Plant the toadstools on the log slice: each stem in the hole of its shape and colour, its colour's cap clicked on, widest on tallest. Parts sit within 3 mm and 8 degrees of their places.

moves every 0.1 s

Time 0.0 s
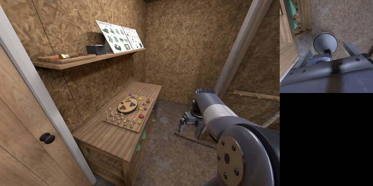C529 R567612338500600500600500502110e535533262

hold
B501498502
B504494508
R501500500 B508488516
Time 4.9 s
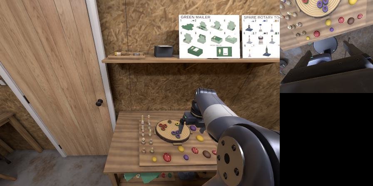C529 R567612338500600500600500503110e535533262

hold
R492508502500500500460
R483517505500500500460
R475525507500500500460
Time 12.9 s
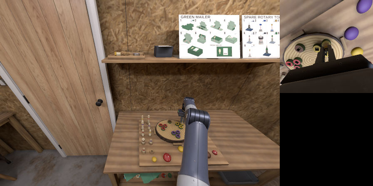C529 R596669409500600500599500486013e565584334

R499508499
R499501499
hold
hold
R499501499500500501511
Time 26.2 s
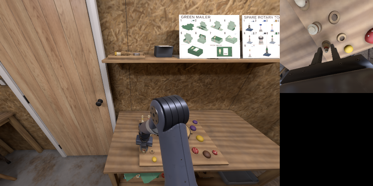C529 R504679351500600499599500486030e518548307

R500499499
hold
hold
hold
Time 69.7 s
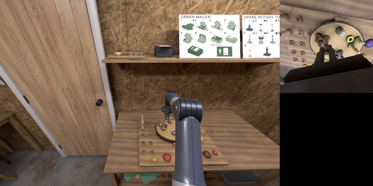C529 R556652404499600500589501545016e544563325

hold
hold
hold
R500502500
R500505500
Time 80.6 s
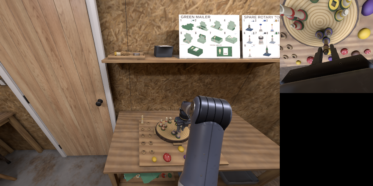C529 R576656377500600500598500520027e552551310

R500464499
R499453499
R488456505500500500506
R471471516
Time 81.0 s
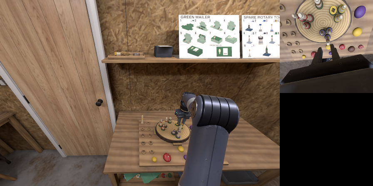C529 R572638379500600500598500520033e549547304

R458487525
R453497528
R453502527
R453505527
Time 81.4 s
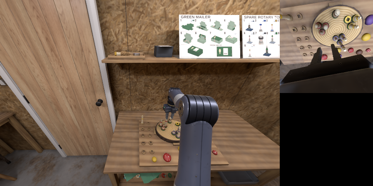C529 R552637391500600499598500520033e542550310

R453506528
R454507527
R454509527
R454511527
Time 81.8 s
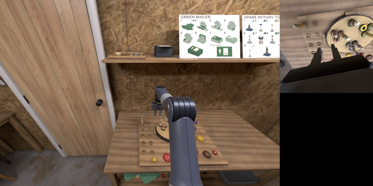C529 R531641403500600499598500520033e534558321

R455512526
R456513525
R456515526
R456519526
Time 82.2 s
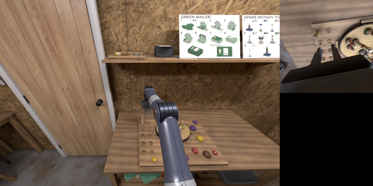C529 R511648415500600499598500520033e525571332

R464521521
R477522513
R489516506
R497507502
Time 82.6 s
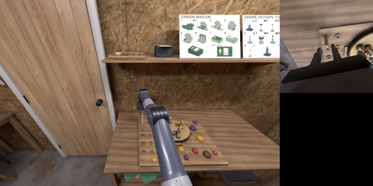C529 R502656420500600499598500520033e518584338

hold
R501499499
hold
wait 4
R502498499
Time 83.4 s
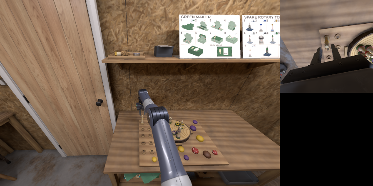C529 R502656421500600499598500520033e518584338

hold
R501499499
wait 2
R501511499
R501523499
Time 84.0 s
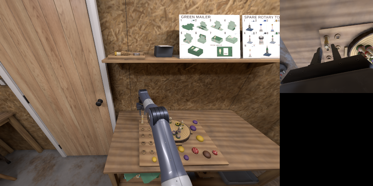C529 R502658421500600500598500520033e518584339

R501525499
R500519499
R500510499
hold
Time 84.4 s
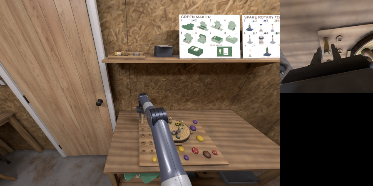C529 R502667420500600499598500520033e518587340

hold
R501499499500500500467
hold
hold
hold
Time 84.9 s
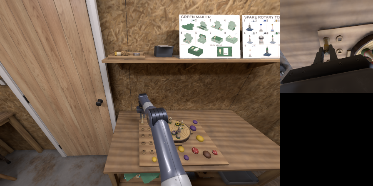C529 R502667421500600499598500520017e518587340

hold
hold
hold
hold
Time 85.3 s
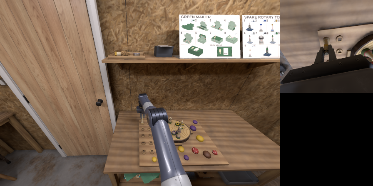C529 R502667421500600499598500520016e518587340

R501486499
R504474498
R518467496500502500500
R533468494500505500500
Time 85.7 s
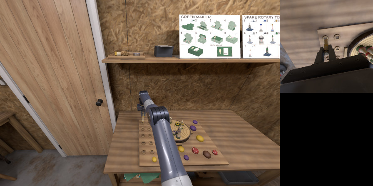C529 R506658420500600499598500519016e520582338

R542470493500507500500
R546474493500508500500
R548478493500509500500
R548481492500509500500
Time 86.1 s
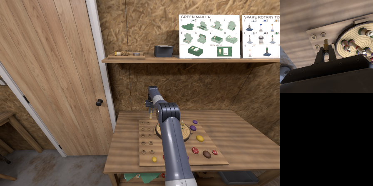C529 R525647418499600500600501507016e530574334

R550482492500509500500
R550484492500509500500
R550486492500510500500
R551489492500510499500
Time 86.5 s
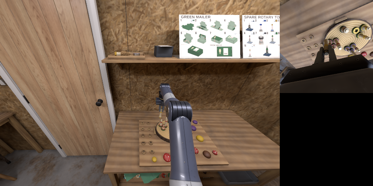C529 R547640414499600500600501493016e540569331

R551491492500509499500
R552494492500509500500
R551500493500509500500
R550506493500509500500
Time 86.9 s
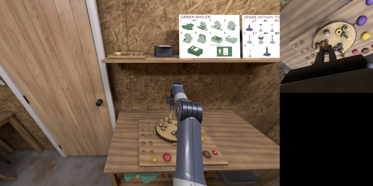C529 R569638412499600500598501479016e550569329

R546517493500508499500
R537527494500507499500
R523529496
R509525498500502500500
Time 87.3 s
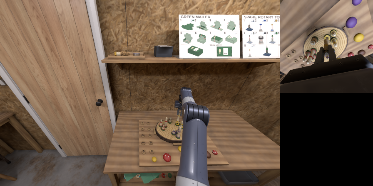C529 R585648409500600499595500469016e558574330

R502514498
hold
R499499499
hold
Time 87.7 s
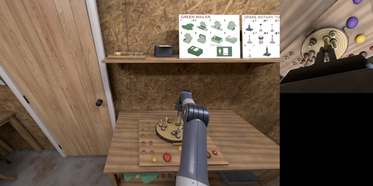C529 R586652409500600499595500468016e559575331

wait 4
R499499499
hold
hold
hold
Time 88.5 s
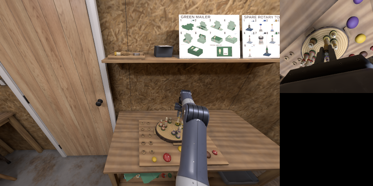C529 R585652409500600499595500468016e559575331

R500502499
R500505499
R500507499
R500508499
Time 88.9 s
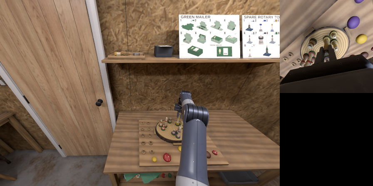C529 R585654409500600499595500468016e559575331

R500510499
R499511499
R500507499
hold
hold
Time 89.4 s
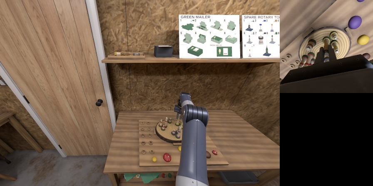C529 R585658409500600499595500468016e559577332

R500501499501500500511
hold
hold
R500499499500500500500
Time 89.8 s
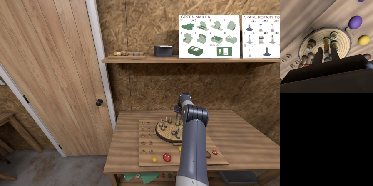C529 R585658409500600500595500468027e559576332

R500492499
R500479499
R500465499
R499454499
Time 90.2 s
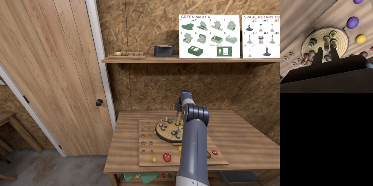C529 R585650409500600500595500469027e558574330

R499457488500498500521
R497472469500494500500
R497489454500489500500
R496502449500485500500
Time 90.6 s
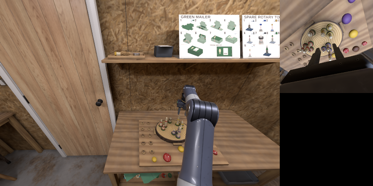C529 R584637398500600500597500478048e556560319

R496511448500484500500
R496515447500483500500
R496518448499482500500
R496521450499483501500
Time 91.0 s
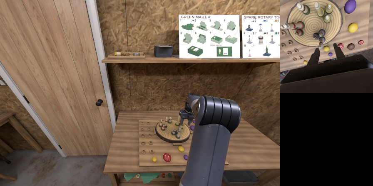C529 R583644375500600500600500503048e553548305

R496524452499483501500
R497527453500483500500
R497530456500483500500
R497533459500483500500
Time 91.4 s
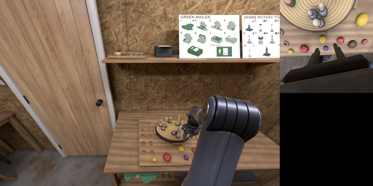C529 R581656355499600500596501529048e552543296

R497538464500483500500
R498543471499484500500
R499541480499488500500
R499534489500493500500
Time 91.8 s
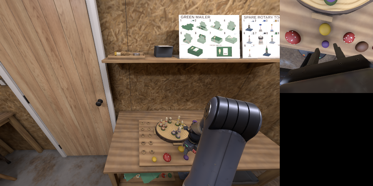C529 R580674342499600500586501550048e557546299

R499522496
R500509499
R500501499
hold
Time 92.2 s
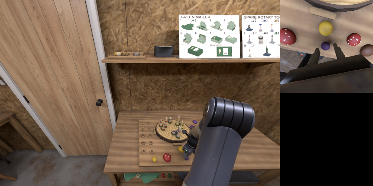C529 R580679341499600500585501552048e559548302

hold
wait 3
R500500501
hold
hold
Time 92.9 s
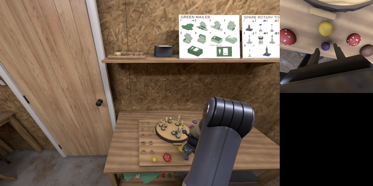C529 R580679342499600500585501552048e559548303

hold
R500507499
R499514498
R499515498
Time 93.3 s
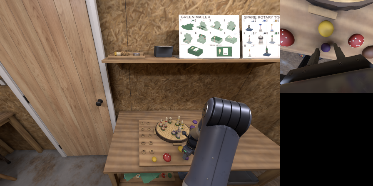C529 R580683341499600500585501552048e560550305

R499512498
R499507499
hold
hold
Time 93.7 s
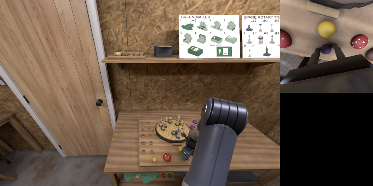C529 R580686341499600500585501552048e561552307

R500500500500500500460
R500500500500500500460
R500499500500500500460
R499499499500500500465
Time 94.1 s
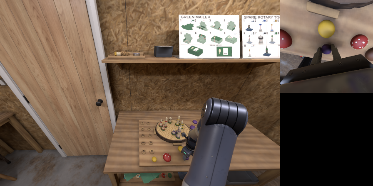C529 R580686341500600500585500552032e561552307

hold
hold
hold
R500488500500499500500
R500474502500498500500
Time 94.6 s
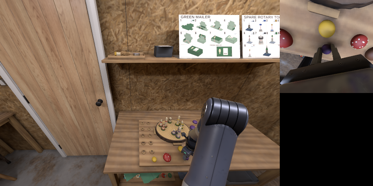C529 R579684341500600500585500553032e560551305

R499461507500493500500
R497454513500488500500
R494454520500486500500
R493457526500486500500
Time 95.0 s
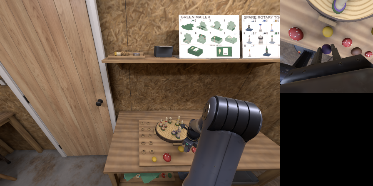C529 R578665347500600500576500565032e553543296

R492462533500485500500
R491466538500484500500
R490471541499485500500
R489476544500485500500
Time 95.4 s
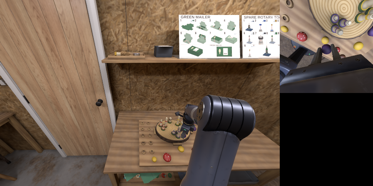C529 R574650363500600499559500581032e549543298

R489485547500485501500
R489496546500486501500
R492517535501490500500
R495534521501494500500
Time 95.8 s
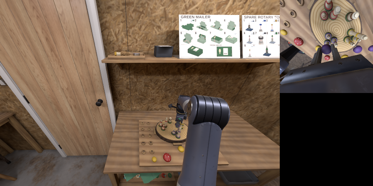C529 R570649382500600499542501591032e549551310

R498536509501497500500
R500528502
R500515499
hold
